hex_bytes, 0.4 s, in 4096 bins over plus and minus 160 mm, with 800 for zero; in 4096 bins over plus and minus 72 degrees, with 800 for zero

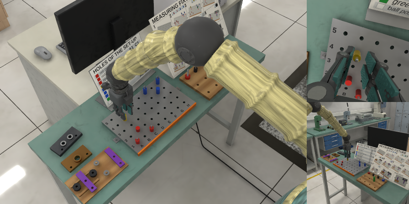R -150 1135 831, 0 100 0, 70 0 71, 26. Camera 1212, -2 79 61, 100 3 0

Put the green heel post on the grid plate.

771B075C7800800800C3E
